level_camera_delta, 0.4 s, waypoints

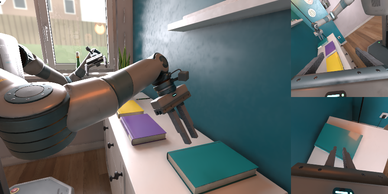R 153 261 442, 47 86 -19, -76 29 -58, 24. L -334 109 1045, 29 41 -87, -90 41 -11, 128. Camera 361, 0 27 96, 100 -2 0

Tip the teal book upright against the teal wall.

R440520440537504490476 L500500500500500500500
